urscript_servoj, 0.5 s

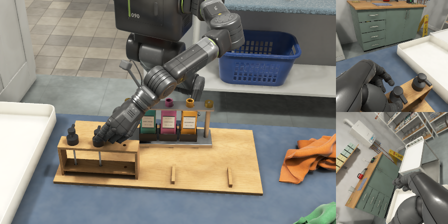R joints 118 49 -67 118 -128 93 -25, 499 -188 536, 83 53 -18, 50 -85 -17, 96, tips 15 -12 123, 21 106 124, 4 106 125, -13 107 122, -28 104 102. L joints 101 34 -112 60 125 -29 29, 701 164 167, 6 -65 -76, -100 -9 0, 20, tips 15 -23 124, 15 -72 125, 6 -43 74, -10 -40 66, -21 -39 60. Torso joints 294. Base. Camera 1506 695 933, -75 -31 -59, -40 92 3
servoj([2.0572, 0.8636, -1.1717, 2.0577, -2.2296, 1.6285, -0.4331]) # right
rq_move(0) # right
set_thumb([0.015, -0.012, 0.123]) # right
set_index([0.021, 0.106, 0.124]) # right
set_middle([0.004, 0.106, 0.125]) # right
set_ring([-0.013, 0.107, 0.122]) # right
set_little([-0.028, 0.104, 0.102]) # right
servoj([1.7589, 0.5974, -1.9479, 1.0521, 2.1864, -0.4987, 0.5081]) # left
rq_move(202) # left
set_thumb([0.015, -0.023, 0.124]) # left
set_index([0.015, -0.072, 0.125]) # left
set_middle([0.006, -0.043, 0.074]) # left
set_ring([-0.010, -0.040, 0.066]) # left
set_little([-0.021, -0.039, 0.060]) # left
set_torso([0.294])
set_base([0.000, 0.000, 0.0000])

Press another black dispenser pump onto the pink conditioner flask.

servoj([2.0573, 0.8639, -1.1716, 2.0585, -2.2296, 1.6285, -0.4328]) # right
servoj([1.7506, 0.5854, -1.9622, 1.0628, 2.1666, -0.4649, 0.5361]) # left
rq_move(228) # left
set_thumb([0.015, -0.029, 0.124]) # left
set_index([0.015, -0.064, 0.125]) # left
set_ring([-0.010, -0.040, 0.065]) # left
set_base([0.000, 0.000, 0.0004])
